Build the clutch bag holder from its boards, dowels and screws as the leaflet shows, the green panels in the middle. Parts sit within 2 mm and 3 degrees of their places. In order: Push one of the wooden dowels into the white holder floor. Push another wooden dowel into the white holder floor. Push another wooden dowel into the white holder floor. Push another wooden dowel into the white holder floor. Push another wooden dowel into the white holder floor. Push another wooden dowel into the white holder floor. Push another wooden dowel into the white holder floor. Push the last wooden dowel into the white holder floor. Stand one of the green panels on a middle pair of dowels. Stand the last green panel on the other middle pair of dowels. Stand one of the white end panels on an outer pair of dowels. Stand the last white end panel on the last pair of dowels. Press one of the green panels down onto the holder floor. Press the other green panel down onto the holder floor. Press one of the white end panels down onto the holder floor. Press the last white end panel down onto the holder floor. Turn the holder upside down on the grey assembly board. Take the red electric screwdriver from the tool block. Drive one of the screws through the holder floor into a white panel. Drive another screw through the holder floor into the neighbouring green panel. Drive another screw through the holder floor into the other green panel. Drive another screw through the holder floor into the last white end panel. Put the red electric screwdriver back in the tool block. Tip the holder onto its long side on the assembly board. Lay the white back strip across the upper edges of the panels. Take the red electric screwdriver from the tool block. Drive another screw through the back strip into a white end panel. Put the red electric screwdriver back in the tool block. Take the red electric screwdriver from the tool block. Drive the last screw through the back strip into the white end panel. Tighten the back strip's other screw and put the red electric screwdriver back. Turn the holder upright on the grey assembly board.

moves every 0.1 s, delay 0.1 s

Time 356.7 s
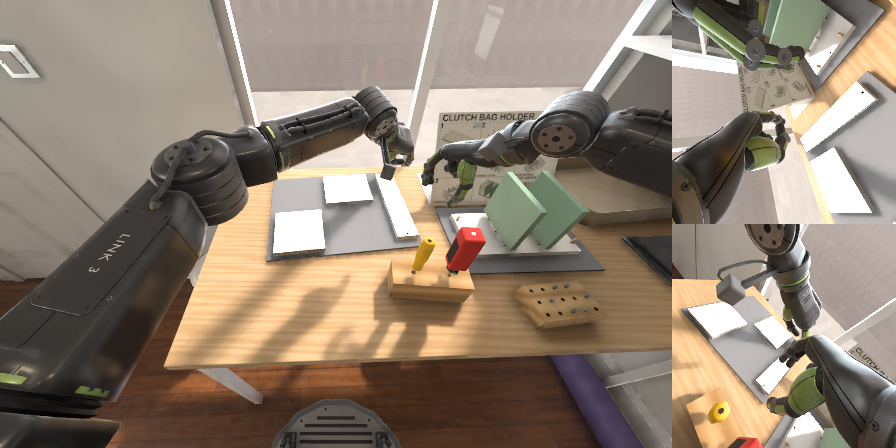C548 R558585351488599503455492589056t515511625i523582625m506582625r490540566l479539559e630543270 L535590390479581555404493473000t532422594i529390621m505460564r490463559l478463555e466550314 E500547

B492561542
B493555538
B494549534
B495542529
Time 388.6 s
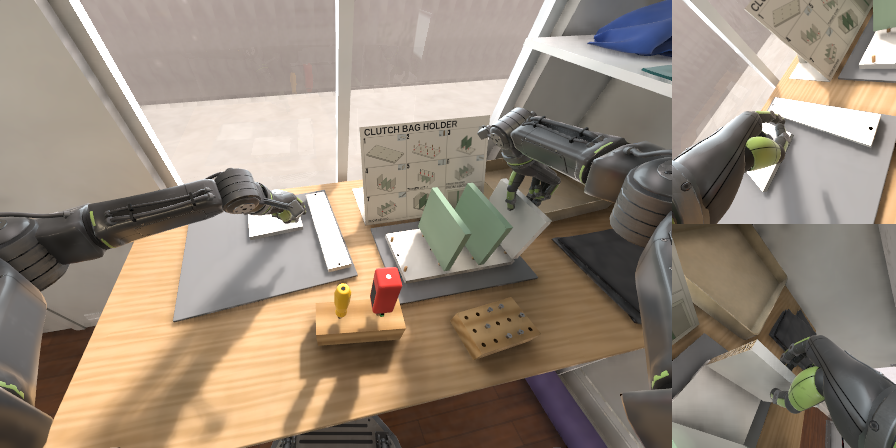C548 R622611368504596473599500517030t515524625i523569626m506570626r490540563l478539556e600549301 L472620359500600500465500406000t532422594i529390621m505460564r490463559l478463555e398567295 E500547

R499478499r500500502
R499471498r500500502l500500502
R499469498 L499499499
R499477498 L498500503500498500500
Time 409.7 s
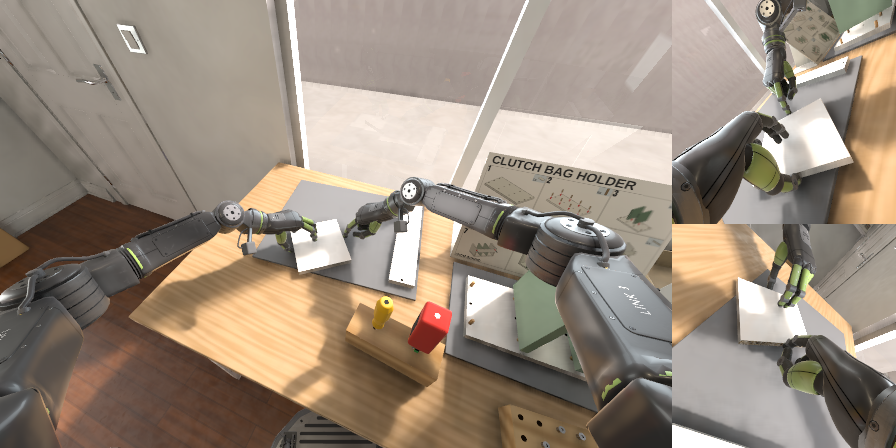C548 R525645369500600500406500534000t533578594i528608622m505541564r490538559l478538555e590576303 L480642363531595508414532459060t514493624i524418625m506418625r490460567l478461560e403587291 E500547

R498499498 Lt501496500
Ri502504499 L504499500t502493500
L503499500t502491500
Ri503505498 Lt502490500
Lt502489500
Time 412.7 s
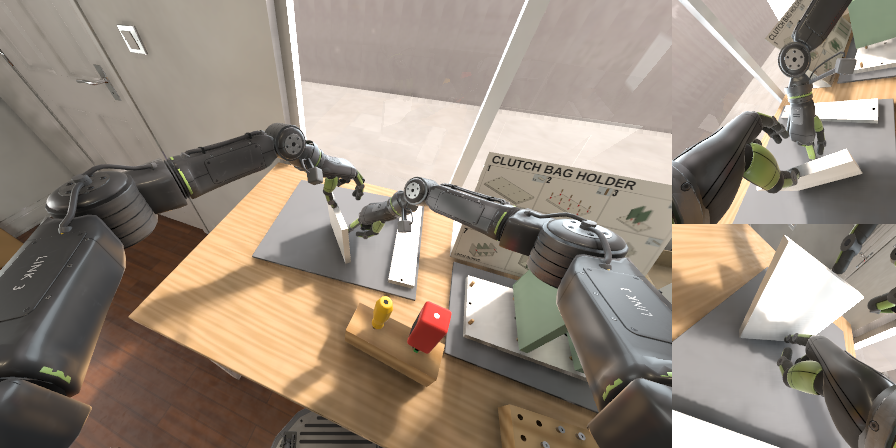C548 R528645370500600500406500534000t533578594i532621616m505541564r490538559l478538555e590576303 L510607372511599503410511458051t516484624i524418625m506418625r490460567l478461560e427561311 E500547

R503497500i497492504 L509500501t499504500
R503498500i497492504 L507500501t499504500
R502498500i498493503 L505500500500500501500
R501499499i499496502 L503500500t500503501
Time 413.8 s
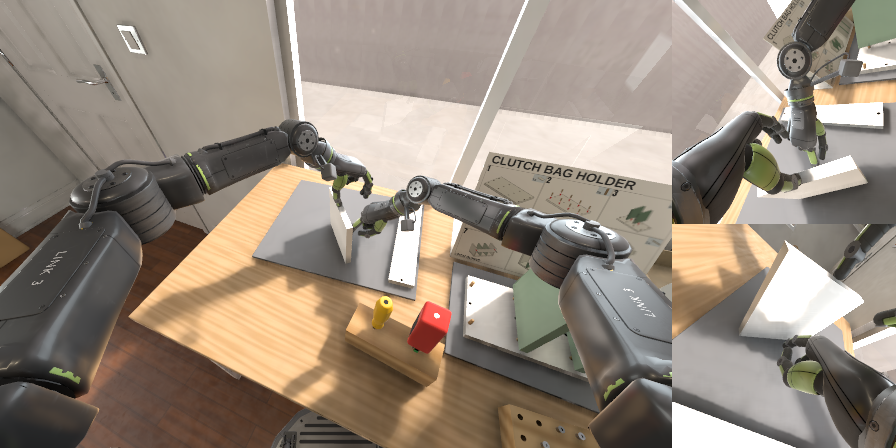C548 R529645370500600500406500534000t533578594i529610621m505541564r490538559l478538555e591576302 L514607373509600502410509458057t515490625i524418625m506418625r490460567l478461560e432560312 E500547

R499498499
Lt500499499
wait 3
R503489499 L499493499
R506480500500501500500 L499486499t500495500i500505500m500505500
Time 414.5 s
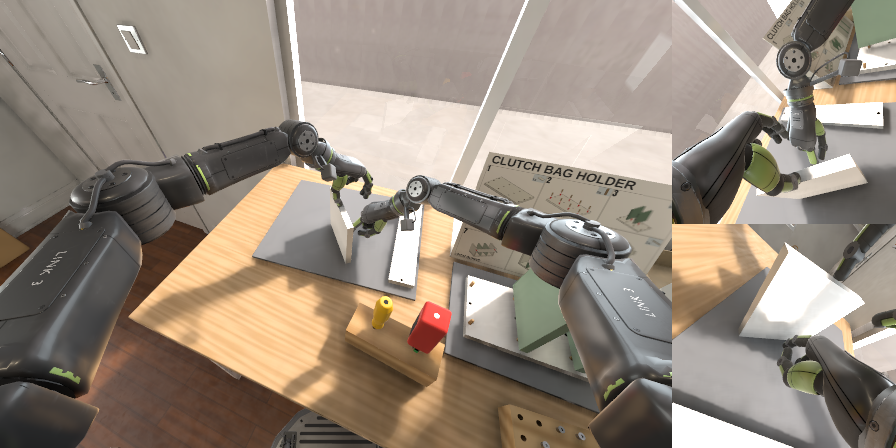C548 R529644370500600500406500534000t533578594i529610621m505541564r490538559l478538555e592575302 L514607373509600502410509458056t515489624i524418625m506418625r490460567l478461560e432560312 E500547

R507477501500502500500 L500483498501500500500
R506479501500505500500 L499485497502501501500t500495501i500505500m500505500
R506483501500512500500e510486498 L497489497503502502500t500495500i500502500m500502499r500500499
R506488502500519500500e511484498 L496494496504503503500t501481497i499509499m500509498r500500497l501500498
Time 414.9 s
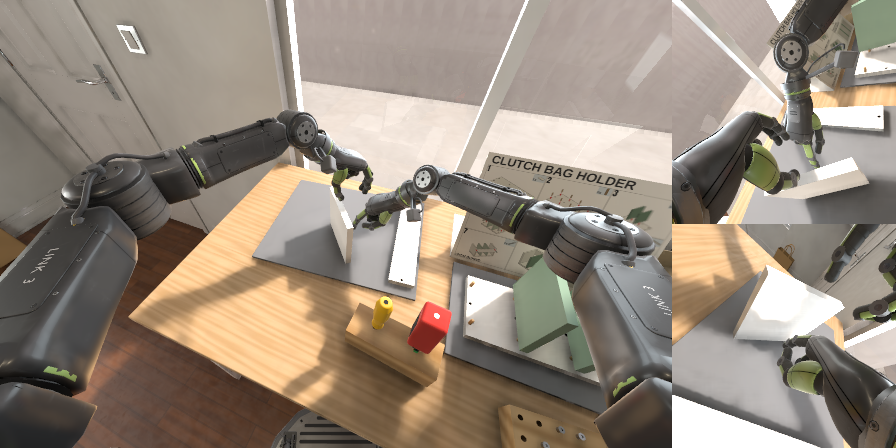C548 R532636371500600500408499540000t533578594i529610621m505541564r490538559l478538555e596570301 L513601372508600504409509459045t515483624i524423625m506423625r490460566l478461560e431557312 E500547

R506491503500523500500 L494498495504504504500t500494499i500504499m500504499r500500499l500500499e497493500
R506492504500525500500 L492500494505505505500t500504501i500499500m500499501r500500501l500500501
R506492504500526500500 L491501494505505505500l500500501
R506493504500526500500 L491502494505505505500t500506501
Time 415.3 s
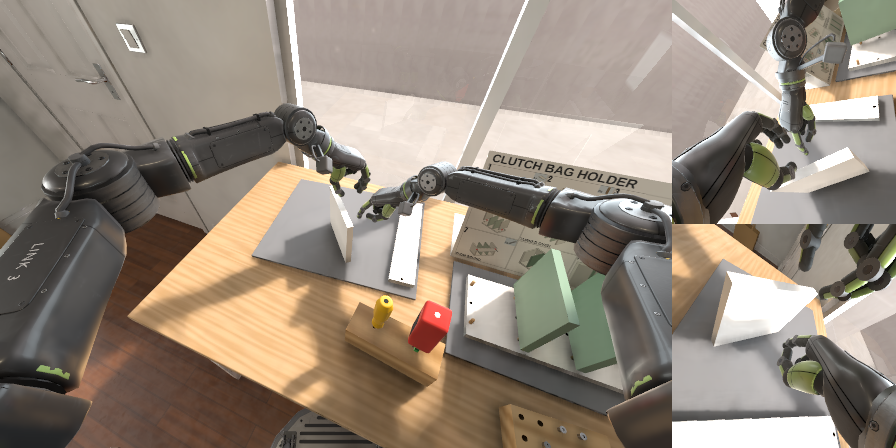C548 R536631373500600500428500569000t533578594i529610621m505541564r490538559l478538555e601562300 L511600371502599511406506465037t515478624i523426625m506426625r490460566l478461560e428553312 E500547

R506495503500526500500 L492502494505505505500m500499500
R505495502500525500500 L493502494505505505500
R503496502500520500500e495493503 L495501496504504504500
R501497501500514500500 L497500497503502502500
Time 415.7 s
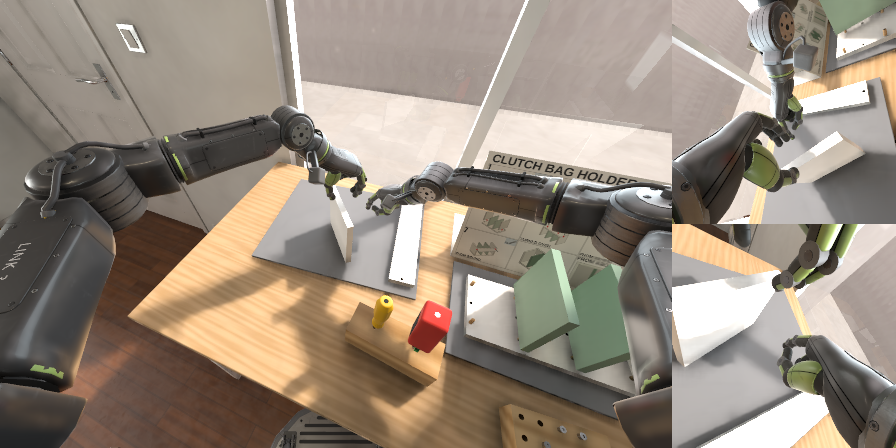C548 R538630375499600500458500591000t533578594i529610621m505541564r490538559l478538555e601558300 L507602369496598518404501473042t515481624i523425625m506425625r490460566l478461560e426552311 E500547

R500498500500507500500 L499499498502501501500
hold
hold
hold
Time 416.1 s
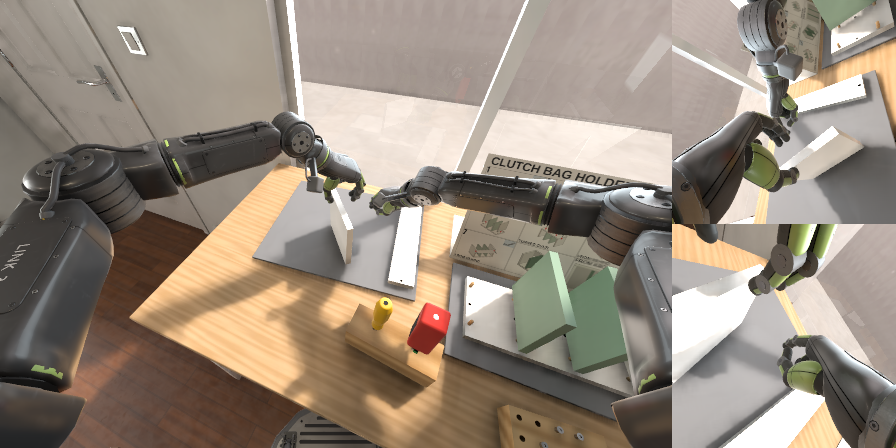C548 R539631375499600500466500594000t533578594i529610621m505541564r490538559l478538555e600559301 L507604369494598520403500474042t515481624i523425625m506425625r490460566l478461560e425553311 E500547

hold
hold
L498499499
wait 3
L498508499
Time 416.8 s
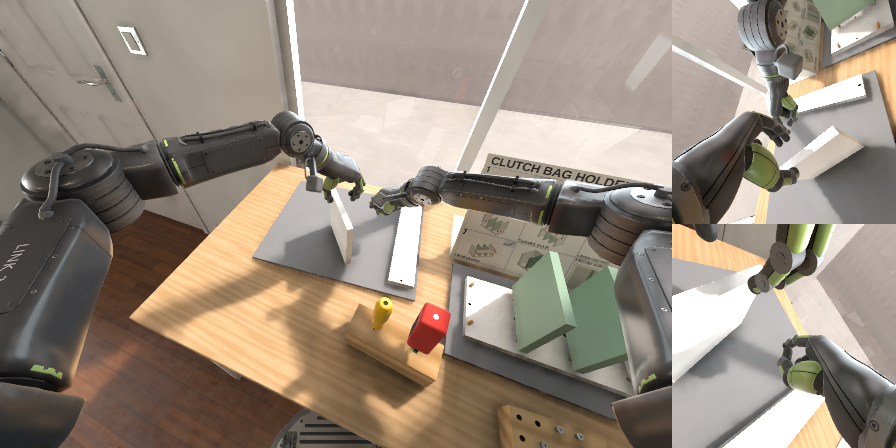C548 R539631375499600500466500594000t533578594i529610621m505541564r490538559l478538555e600559301 L507604369494598520403500474042t515481624i523425625m506425625r490460566l478461560e425553311 E500547

L498517499500499500500
L498523499
L499523499
L499522499
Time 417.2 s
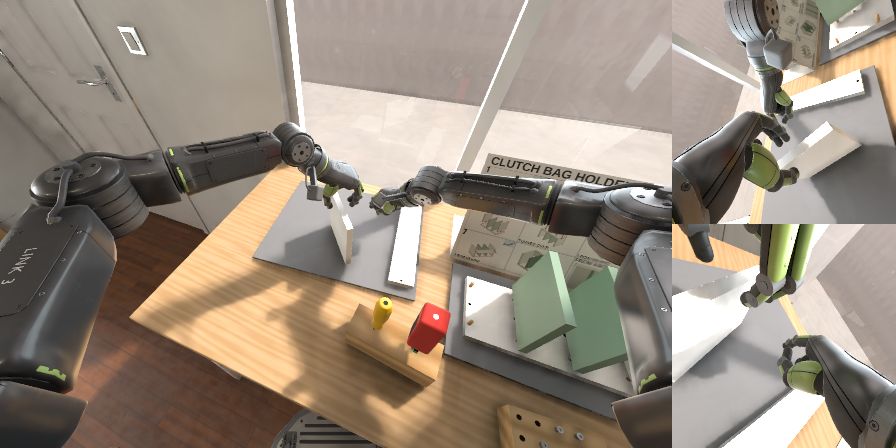C548 R539631375499600500466500594000t533578594i529610621m505541564r490538559l478538555e600559301 L506612369494598520404500473042t515481624i523425625m506425625r490460566l478461560e425558311 E500547

L499517498
L500509498
L500502498
hold
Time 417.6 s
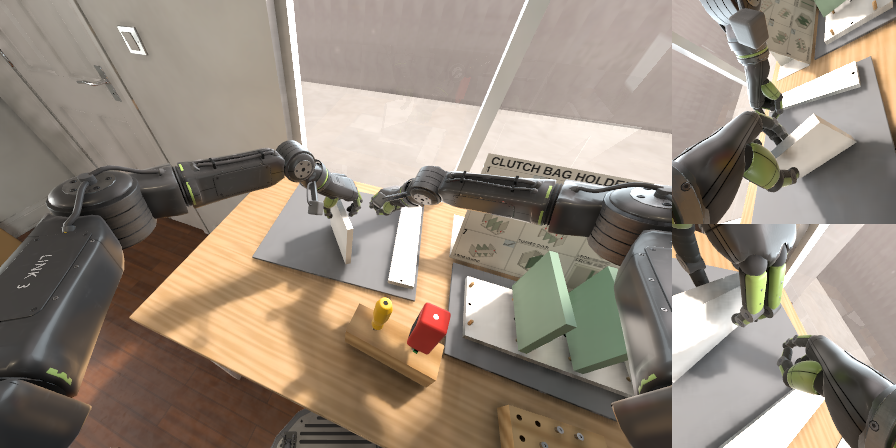C548 R539631375499600500466500594000t533578594i529610621m505541564r490538559l478538555e600559301 L506618369494598520404500473042t515481624i523425625m506425625r490460566l478461560e426561311 E500547

Lt500494500i500504500m500505500
hold
Lt500495500i500504500m500505500
Lt500496500i500504500m500505500
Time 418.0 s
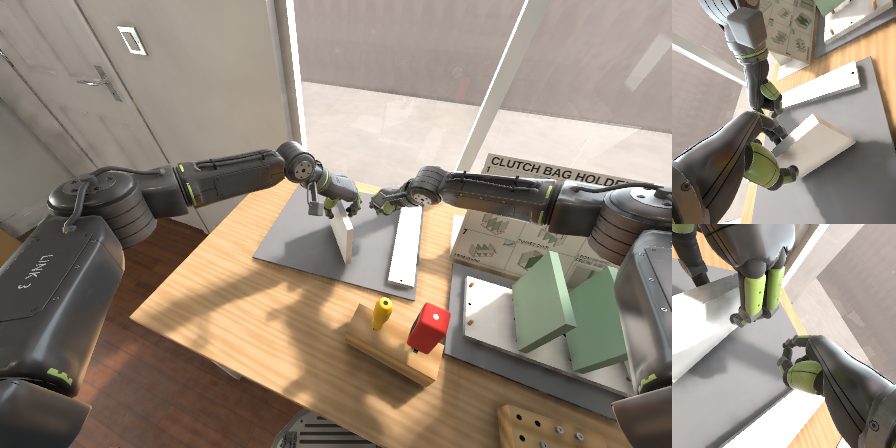C548 R539631375499600500466500594000t533578594i529610621m505541564r490538559l478538555e600559301 L506618369494598520404500473034t515477624i523428625m506429625r490460566l478461560e425561311 E500547

Lt500496500i500504500m500505500
Lt500496500i500504500m500505500
Lt500495500i500504500m500505500
Lt500495500i500504500m500505500
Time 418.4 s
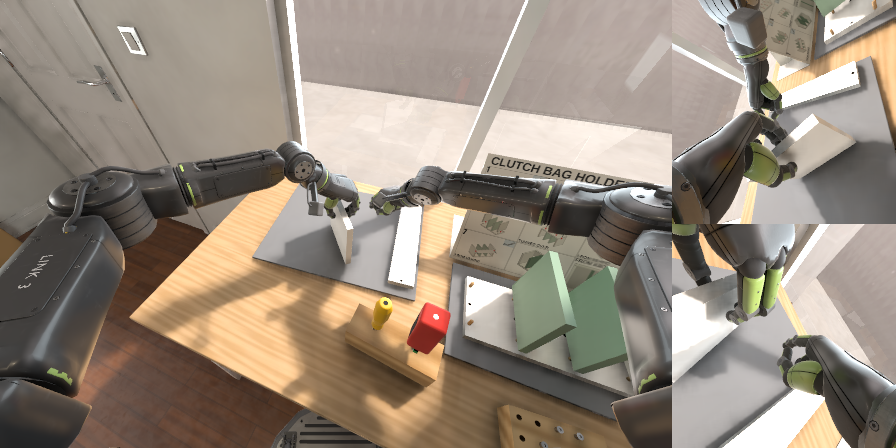C548 R539631375499600500466500594000t533578594i529610621m505541564r490538559l478538555e600559301 L506618369494598520404500473023t515472625i523433625m506435625r490460566l478461560e425561311 E500547

Lt500496500i500504500m500505500
Lt500495500i500504500m500505500
Lt499500500i500504500m500501500
Li500504500m500500499
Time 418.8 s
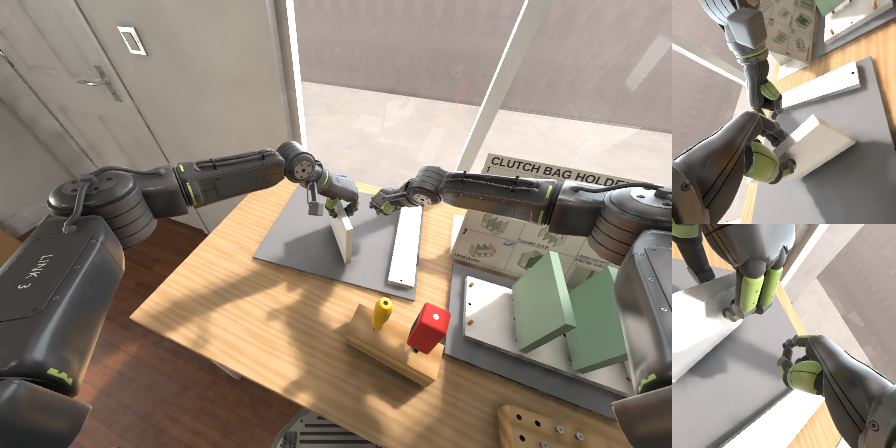C548 R539631375499600500466500594000t533578594i529610621m505541564r490538559l478538555e600559301 L506618369494598520404500473015t515468625i523437625m506440626r490460566l478461560e425561311 E500547

Lt500500499i500504500
Lt500497499i501500500m500501499
Lt501490498i500502499m500504499r500500499l500500499
Lt501485496i499504498m500507498r500500497l501500497
L499497499t501483495i498508498m499508497
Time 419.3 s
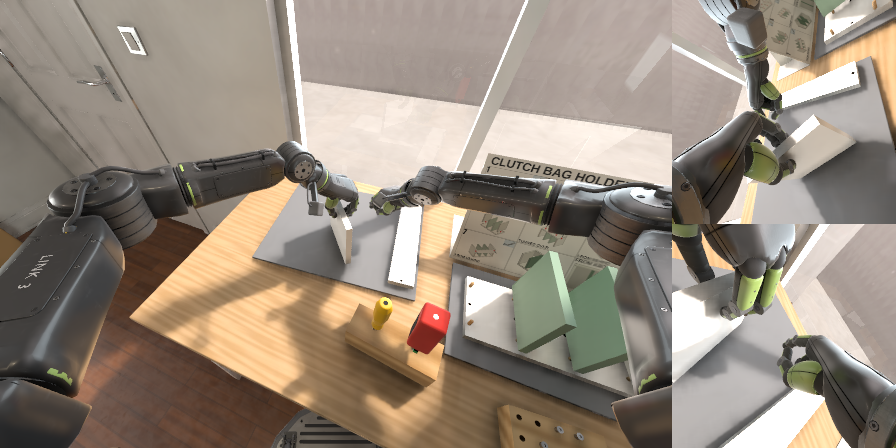C548 R539631375499600500466500594000t533578594i529610621m505541564r490538559l478538555e600559301 L506618369494598520404500473013t515468624i524440625m506440625r490460566l478461559e425561311 E500547

L499489499r500500497l501499497
L500479499i499508497m499509496r500500497e502488502
L500471499500499500500r500500497l501500498
R498496498 L496468499500498500500r500500497l500500498
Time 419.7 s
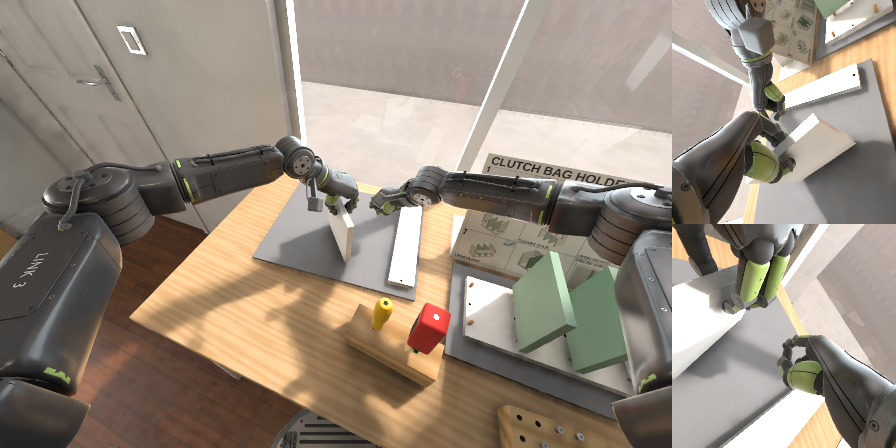C548 R539631375499600500466500594000t533578594i529610621m505541564r490538559l478538555e600559300 L506612369494598520404500473011t515466624i524440625m506440625r490460562l479460556e425556310 E500547

R492487499 L485470500500496500500
R485477499 L473476501500494500500r500499497l500500498
R479468499 L461484501500492500500
R475463499 L454489502500491500500r500499498l500499498e471494487
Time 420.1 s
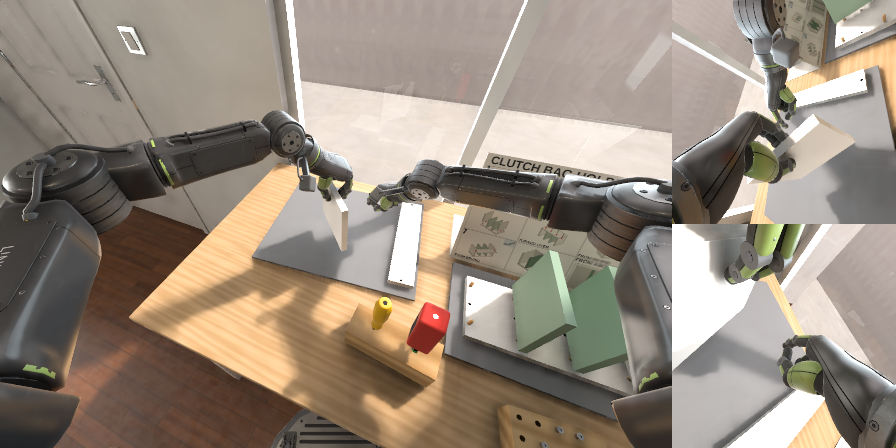C548 R534624375499600500466500594000t533578594i529610621m505541564r490538559l478538555e598555302 L498602370493598520406500466011t515467625i524440625m506441625r490459558l479460553e416551308 E500547

R474460499 L450493502500491500500e470496485
R475459499 L451495502500492500500e472496484
R475461498e481479508 L452497502500492500500r499499499l500499499
R477462498e480480508 L455497502500491500500
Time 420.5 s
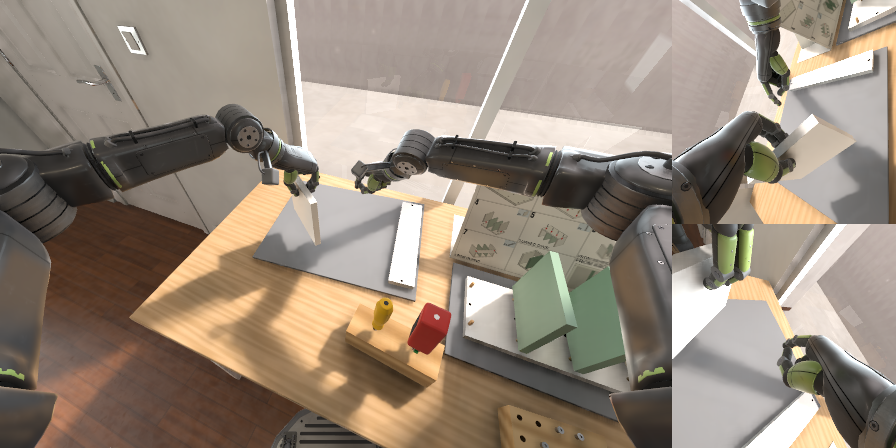C548 R524607375500600500466500594000t533578594i529610621m505541564r490538559l478538555e592546305 L477599371490598519411500454011t515467625i524440625m506441625r490459557l478459552e404549300 E500547

R482468499 L463498501500492500500
R487479499 L474499500500494501500
R494489499 L488498500500496501500
hold
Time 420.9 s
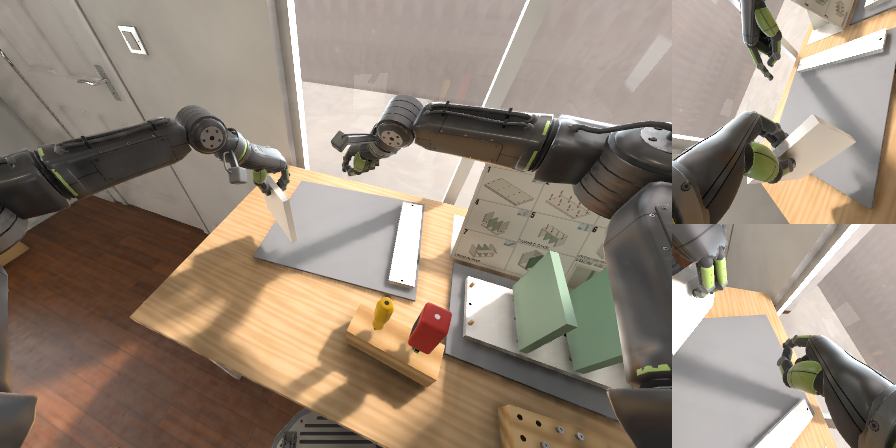C548 R516596375500600500466500594000t533578594i529610621m505541564r490538559l478538555e588542306 L463600372488598518417500445011t515467625i524440625m506441625r490458556l478458551e398549296 E500547

L502498499
hold
hold
hold
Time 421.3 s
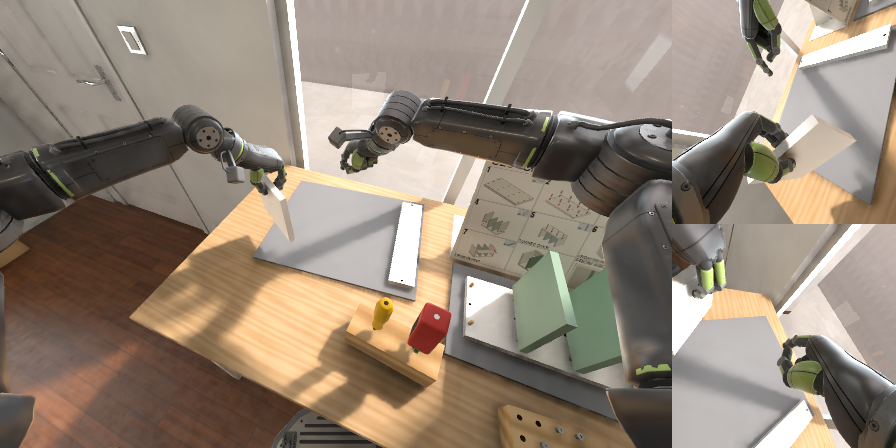C548 R516596375500600500466500594000t533578594i529610621m505541564r490538559l478538555e588542306 L462600372488598517417500444011t515467625i524440625m506441625r490458556l478458551e397549296 E500547

L501498498
L502498498
R502499499
hold
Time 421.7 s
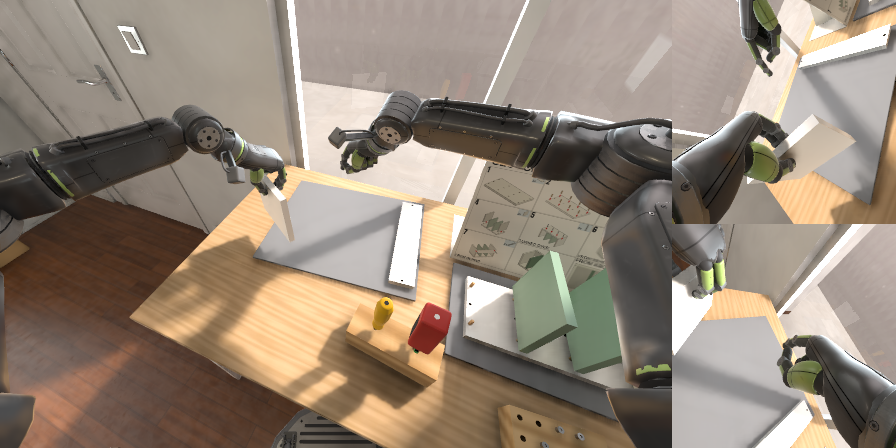C548 R516596375500600500466500594000t533578594i529610621m505541564r490538559l478538555e588542306 L463600372488598517417500444011t515467625i524440625m506441625r490458556l478458551e398549296 E500547

hold
hold
B500500498
B498500491
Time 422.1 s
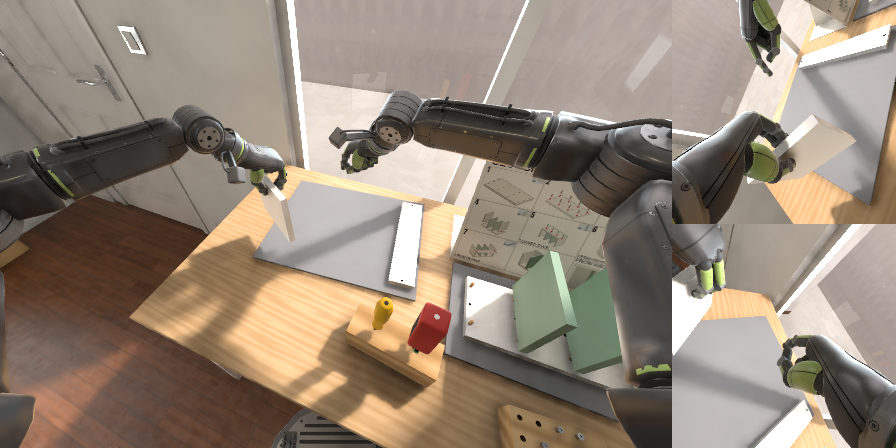C548 R517596375500600500466500594000t533578594i529610621m505541564r490538559l478538555e588542306 L463600372488598517417500444011t515467625i524440625m506441625r490458556l478458551e398549296 E500547

B495499481
B493499471
B491499462
R502498498 B488499453
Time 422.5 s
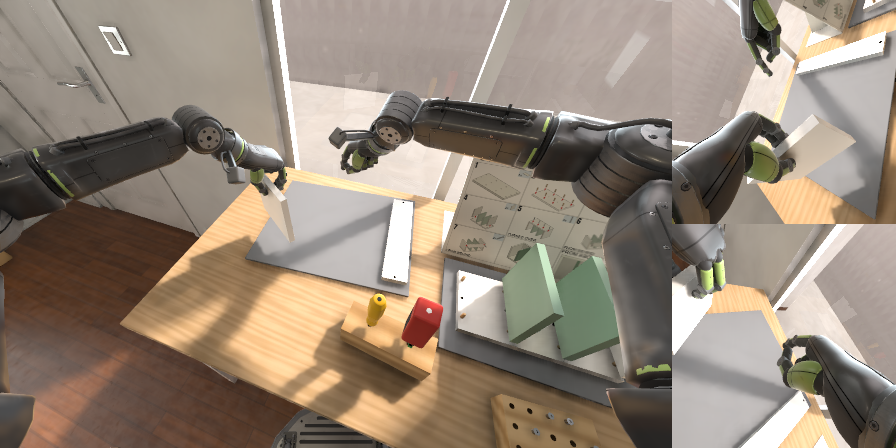C548 R517596375500600500466500594000t533578594i529610621m505541564r490538559l478538555e590542304 L463600372488598517417500444011t515467625i524440625m506441625r490458556l478458551e399549296 E500547

B486499445
B485499438
B484498432
L501498499 B483498427
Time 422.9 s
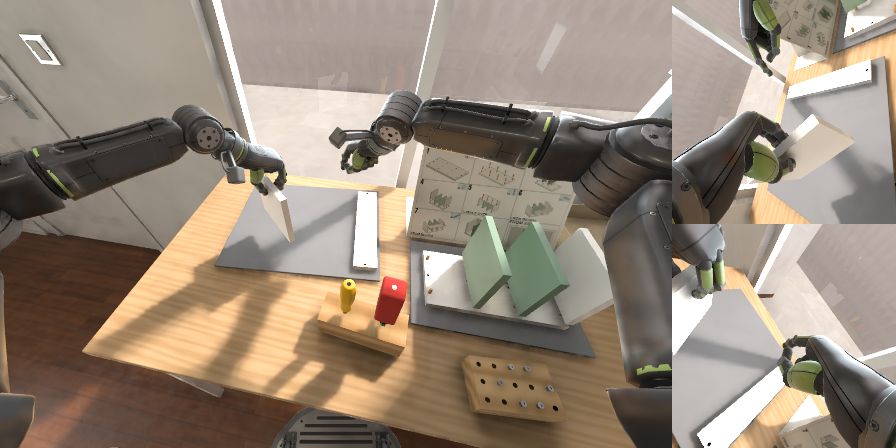C548 R517596375500600500466500594000t533578594i529610621m505541564r490538559l478538555e591542303 L463600372488598517417500444011t515467625i524440625m506441625r490458556l478458551e400549297 E500547

B482499424
B481499422
B481498420
Lt500485495m500509496r500499499 B481498420
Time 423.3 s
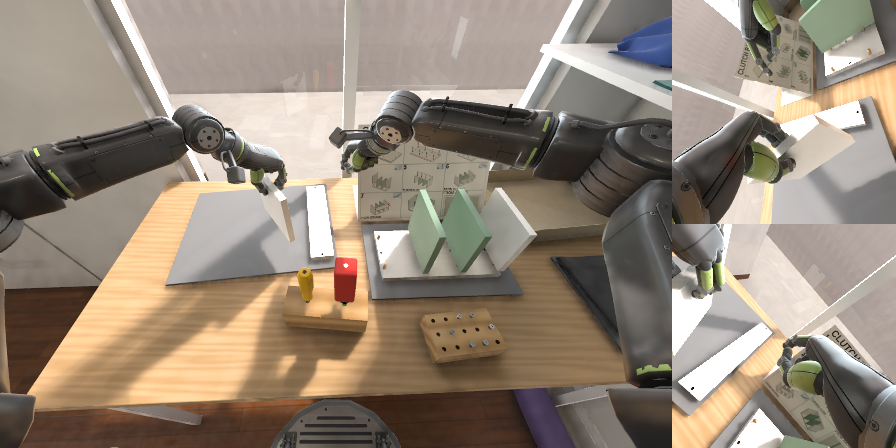C548 R517596375499600500466500594000t533578594i529610621m505541564r490538559l478538555e591542302 L463600372488598517417500444011t515467625i524440625m506441625r490458556l478458551e400549298 E500547

B481499422
B482499426
B483499430
B484498435
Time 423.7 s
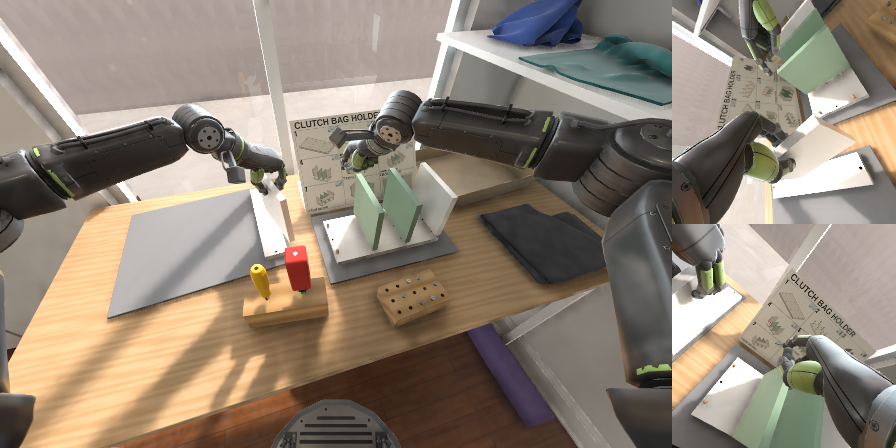C548 R516596375499600500466500594000t533578594i529610621m505541564r490538559l478538555e588542306 L463600372488598517417500444011t515467625i524440625m507441625r490457556l478458551e397549296 E500547

B486498441
B488499448
B490499456
B492499465
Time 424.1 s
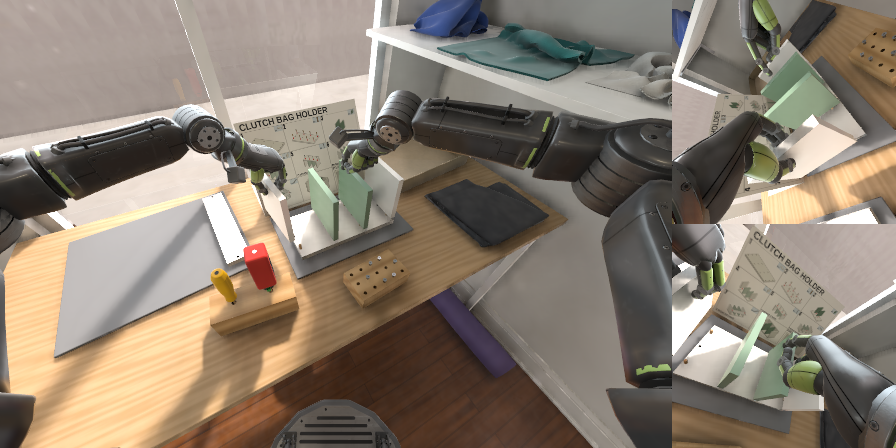C548 R516596375499600500466500594000t533578594i529610621m505541564r490538559l478538555e588542307 L462600372488598517417500444011t515467625i524441625m507441625r490457556l478458551e397549296 E500547

B494499475
B496500485
hold
hold
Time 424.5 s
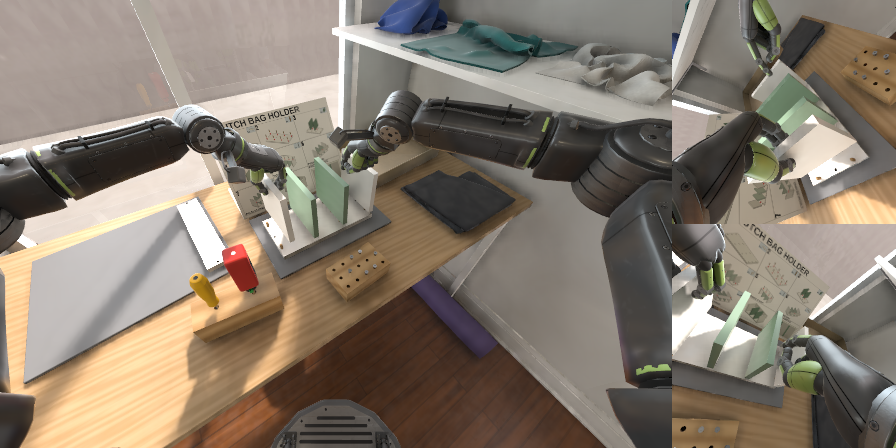C548 R516596375499600500466500594000t533578594i529610621m505541564r490538559l478538555e588542307 L462600372488598517417500444011t515467625i524441625m507441625r490457556l478458551e397549296 E500547

hold
hold
hold
L501498498
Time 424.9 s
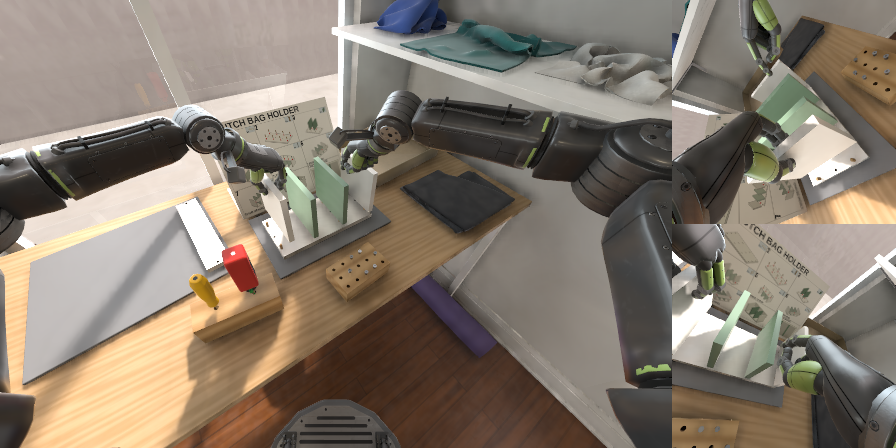C548 R517596375500600500466500594000t533578594i529610621m505541564r490538559l478538555e588542306 L463600372488598517417500444011t515467625i524441625m507441625r490457556l478458551e398549295 E500547

L500504498
L500510499
L500513499500501500500
L500511499
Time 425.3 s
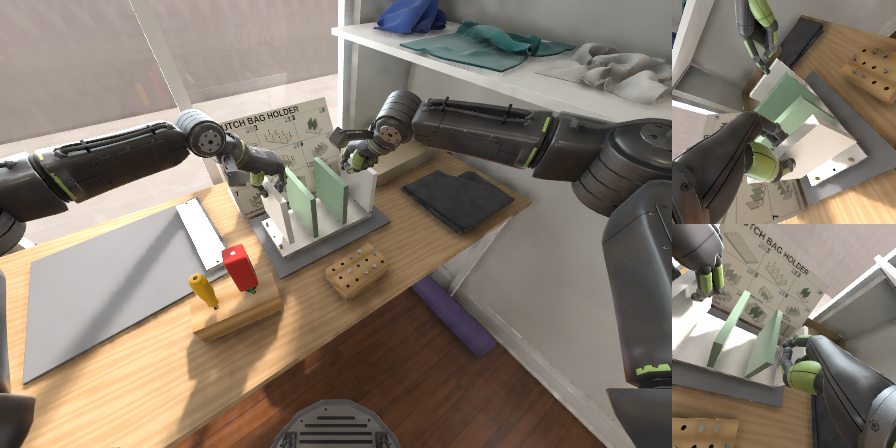C548 R517596375500600500466500594000t533578594i529610621m505541564r490538559l478538555e588542306 L462603372488598517417500444011t515467625i524441625m507441625r490457556l478458551e398551296 E500547

L500505498
L500500498
hold
hold
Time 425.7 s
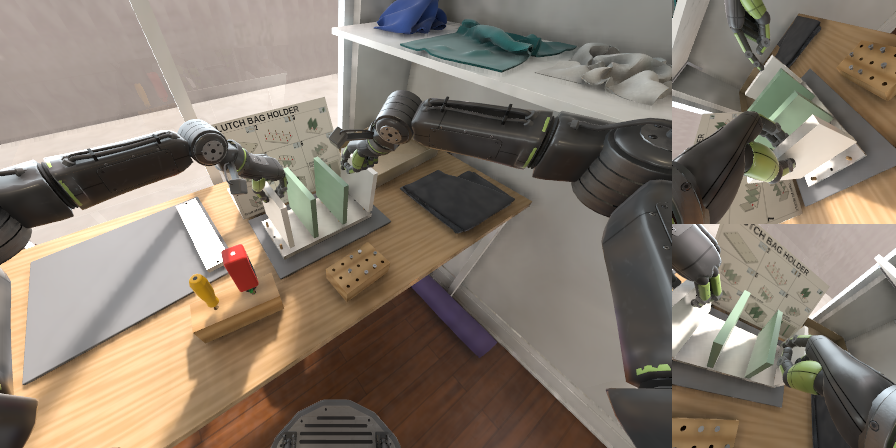C548 R517596375500600500466500594000t533578594i529610621m505541564r490538559l478538555e588542306 L462606372488598517417500445011t515467625i524441625m507441625r490457556l478458551e397552296 E500547

L496499498
L491501497501501501500
L489501497
L491501497500501501500
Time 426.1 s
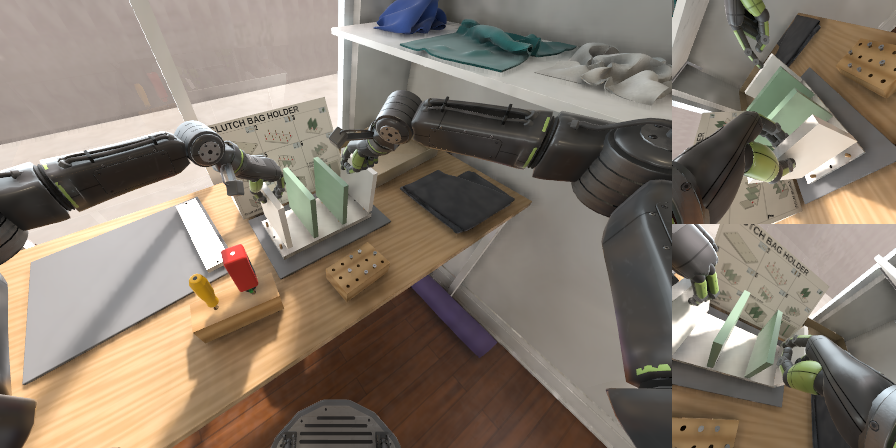C548 R517596375500600500466500594000t533578594i529610621m505541564r490538559l478538555e588542306 L459607372488598518416499445011t515467625i524441625m507441625r490457556l478458551e395553294 E500547

L495502497
L499503498
hold
hold
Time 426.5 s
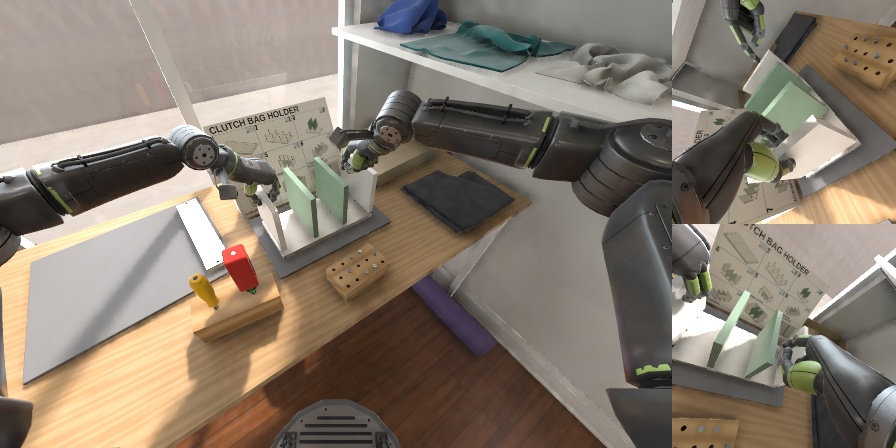C548 R517596375500600500466500594000t533578594i529610621m505541564r490538559l478538555e588542306 L457608371487598518416499446011t515467625i524441625m507441625r490457556l478458551e395554293 E500547

hold
L501499499
L500500499
L500500499
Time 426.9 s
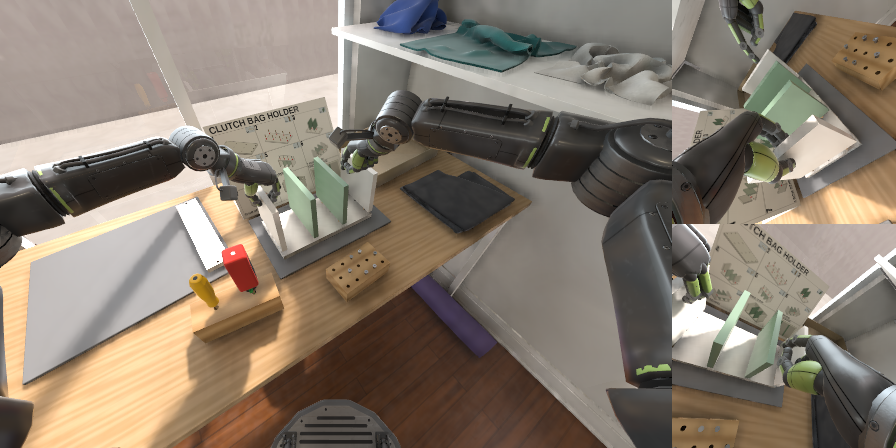C548 R517596375500600500466500594000t533578594i529610621m505541564r490538559l478538555e588542306 L457609372487598518416499446011t515467625i524441625m507441625r490457556l478458551e395554294 E500547

L500500499
L501500499t501485495i498507498m499510495
L501500498
L501499498
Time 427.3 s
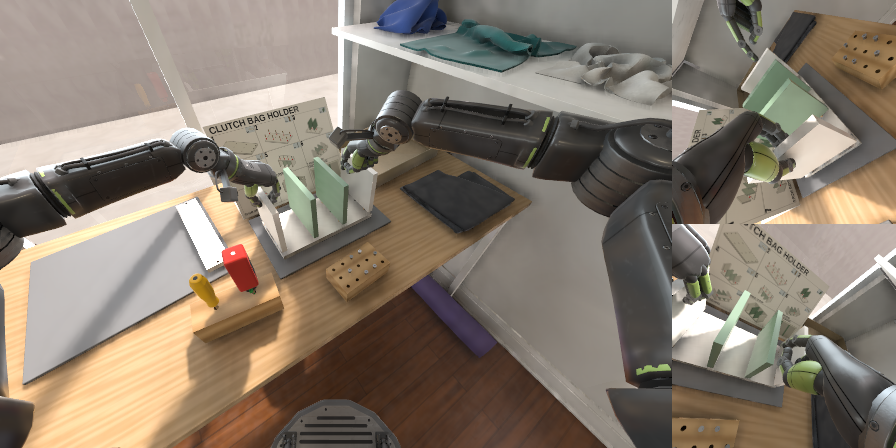C548 R517596375500600500466500594000t533578594i529610621m505541564r490538559l478538555e588542306 L457610372487598518416499446011t515467625i523440625m506441625r490457556l478458551e395554294 E500547

hold
hold
hold
L501503499
L501506499
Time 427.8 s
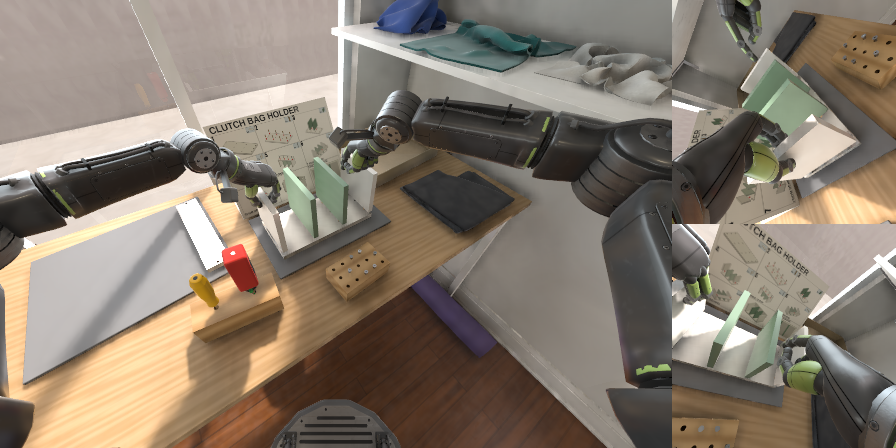C548 R517596375500600500466500594000t533578594i529610621m505541564r490538559l478538555e588542306 L457610372487598518416499446011t515467625i523441625m506441625r490457556l478458551e395555294 E500547

L500508499500500500500
L500511499
hold
Li500505498
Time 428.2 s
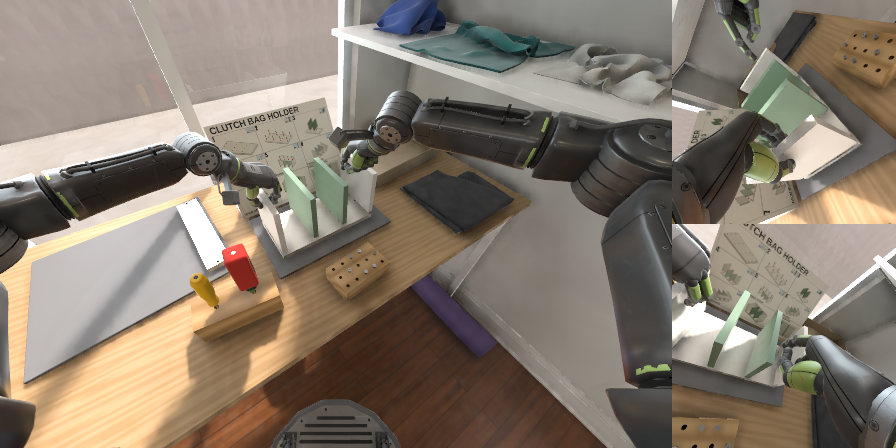C548 R517596376500600500466500594000t533578594i529610621m505541564r490538559l478538555e588542307 L457611373488597519416500446011t515468624i523442625m506442624r490457556l478458551e395556295 E500547

hold
L499509498
L499508498
L499505498
L499501498
L500498498
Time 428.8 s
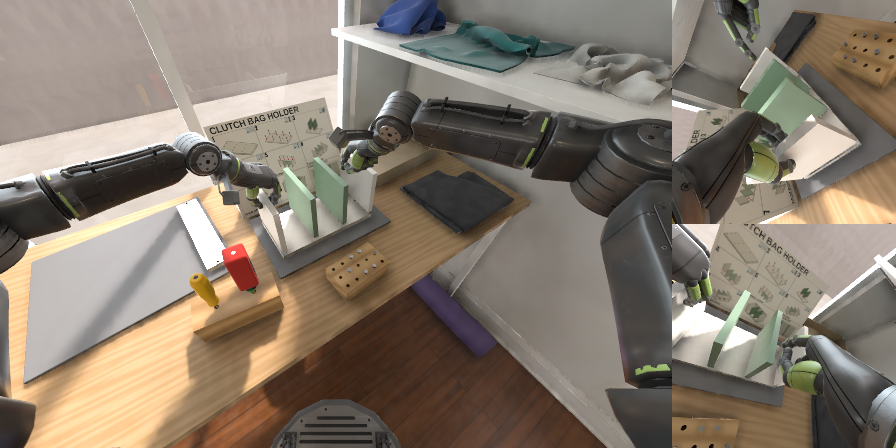C548 R517596375500600500466500594000t533578594i529610621m505541564r490538559l478538555e588542307 L457611372487597518416499446011t515468624i523442624m506442624r490457556l478458551e395555294 E500547

L500496498
L500495498
Le501495502
hold
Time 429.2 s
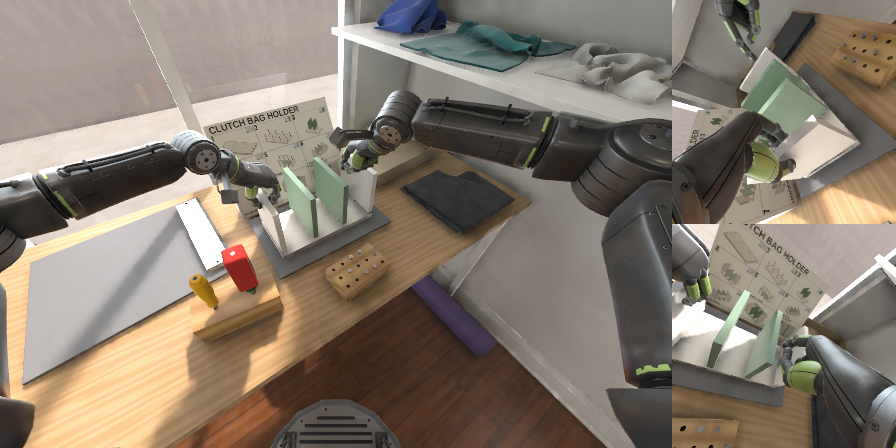C548 R517596375500600500466500594000t533578594i529610621m505541564r490538559l478538555e588542306 L457611371487598518416499446011t515468625i523441625m506442624r490457556l478458551e395555293 E500547

hold
L501498499t501479493i499508498m499511495r500500501
L501500499i498509497m499510495l500500501
Lt500493498i499503499m500504498r499500500
L500500499t500502500i500499500m500499500r500500499l500500499
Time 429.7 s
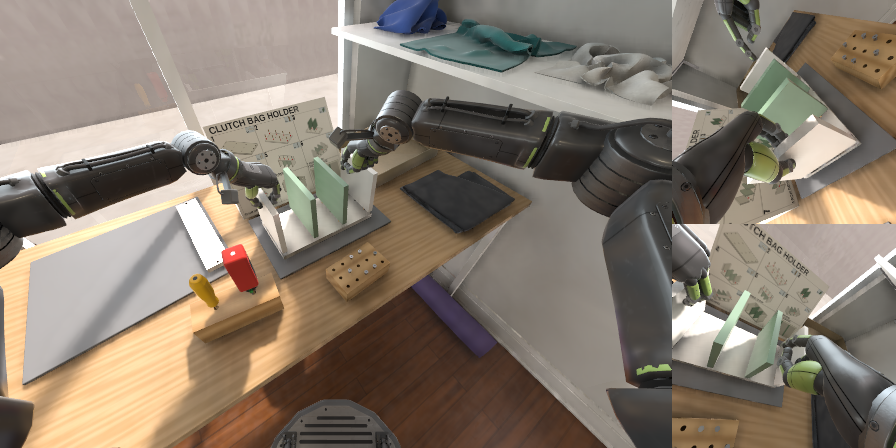C548 R517596375500600500466500594000t533578594i529610621m505541564r490538559l478538555e588542306 L457611372488598518416499446011t515467625i523441625m506441624r490457556l478458551e395554294 E500547

Lt500504500i501496500m500497500l500500499
Lt500505500i500495500m500495500
Lt500508499i500491500m500490500r500500503l501501504
Lt500505500i500494501m500493501r500501504l501501503
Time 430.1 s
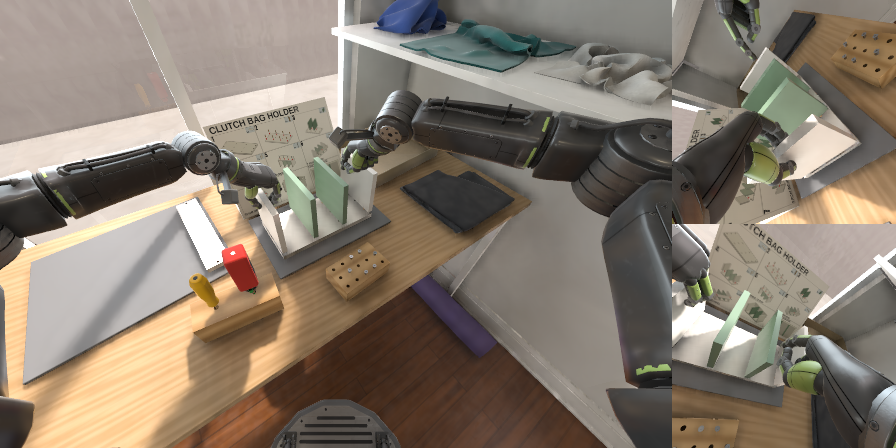C548 R517596375500600500466500594000t533578594i529610621m505541564r490538559l478538555e588542306 L457611372487598518416499446020t515472625i523436625m506437624r490457556l477458551e395554294 E500547

Lr500502507l501502505
L501498498i500499500r500501504l500501502
L501492498r500500504l500500502
L501483499r500500502l500500502
